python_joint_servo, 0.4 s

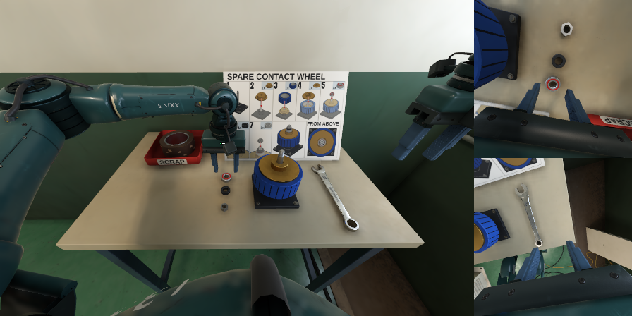R joints 137 59 -116 104 -64 99 34, 407 -305 190, 0 0 -100, 14 -99 0, 53. L joints 101 29 -98 98 -80 87 -105, 457 96 49, -1 0 -100, -14 99 0, 49. Torso joints 246. Base. Head 8 40. Camera 113 12 383, 76 11 -64, 14 -99 0
right.servo_j([2.389, 1.038, -2.027, 1.820, -1.125, 1.733, 0.586])
right.gripper.move(0.053)
left.servo_j([1.763, 0.514, -1.705, 1.705, -1.405, 1.515, -1.830])
left.gripper.move(0.049)
torso.move(0.246)
base.move(0.000, 0.000, 0.000)
head.move(0.142, 0.698)

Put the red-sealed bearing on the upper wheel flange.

right.servo_j([2.389, 1.037, -2.027, 1.820, -1.125, 1.732, 0.587])
left.servo_j([1.727, 0.513, -1.724, 1.710, -1.441, 1.482, -1.825])
